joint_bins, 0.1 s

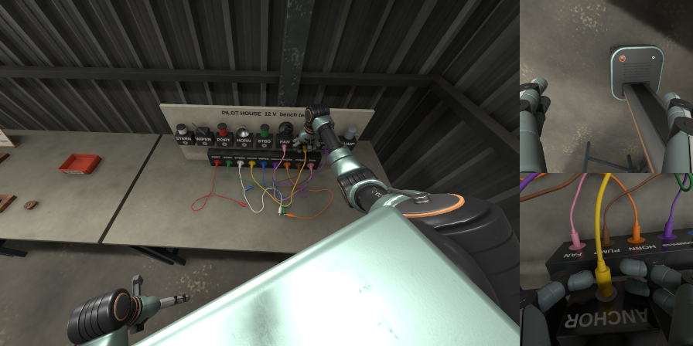R joints 29 31 70 25 -95 -69, 563 -490 174, 11 -6 -99, 53 85 0, 29, tips 0 -22 129, 12 21 131, -12 27 131. L joints -33 7 139 7 -105 91, 233 247 131, 0 -1 -100, -9 -100 1, 126, tips 0 75 145, 12 -74 147, -12 -74 147. Torso joints 906. Base. Head -26 53. Camera 119 -33 798, 54 -26 -80, -44 -90 0

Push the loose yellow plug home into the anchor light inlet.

128 128 128 129 128 124 58 128 128 128 128 128 128 128 127 128 128 128 128 128 128 128 255 128 128 128 128 128 128 128 128 128 128 128 128 128 128 128
